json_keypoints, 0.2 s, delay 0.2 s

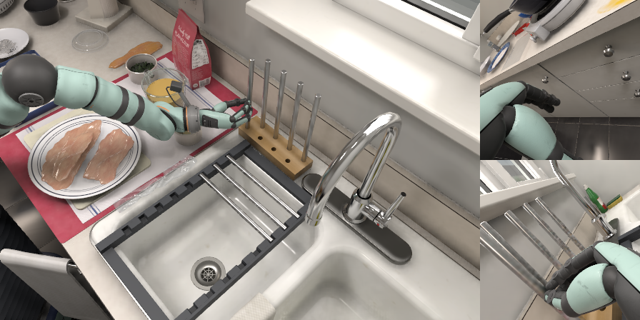R 285 -853 124, 73 -69 0, -69 -73 0, 0, tips 13 33 103, 18 44 104, 4 46 104. L 396 361 41, 0 0 -100, -100 0 0, 81, tips 13 10 103, 18 -89 104, 3 -89 105. Base. Camera -392 -875 775, 61 3 -79, 6 -100 1
{"right": {"points": [197.8, -770.7, 124.0, 291.7, -846.0, 124.0, 278.0, -860.5, 123.9], "thumb": [13.1, 33.4, 103.3], "index": [17.8, 43.5, 104.4], "middle": [3.7, 45.8, 104.2]}, "left": {"points": [396.2, 360.9, 161.1, 346.0, 360.8, 41.1, 446.6, 361.0, 41.2], "thumb": [12.8, 10.3, 103.3], "index": [17.8, -89.0, 104.3], "middle": [3.4, -89.5, 105.3]}, "base": [0.0, 0.0, 0.000]}

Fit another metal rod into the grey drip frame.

{"right": {"points": [198.7, -771.8, 123.6, 300.9, -838.5, 123.6, 270.7, -870.3, 123.4], "thumb": [13.1, 21.1, 104.0], "index": [17.8, 56.5, 105.4], "middle": [3.7, 56.8, 105.2]}, "left": {"points": [396.4, 360.5, 161.2, 346.1, 360.5, 41.2, 446.7, 360.7, 41.2]}}
